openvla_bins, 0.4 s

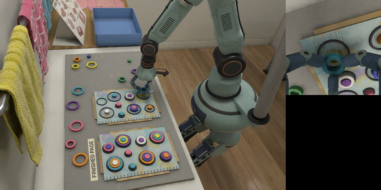R 4 -23 1183, -10 73 68, -55 53 -65, 32, tips 0 -24 132, 21 12 132, -21 12 132. Base. Camera 839, 9 -73 -68

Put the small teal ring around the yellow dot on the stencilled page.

128 131 131 128 128 128 32 128 128 128 128 128 128 128 128 128 128 128 128
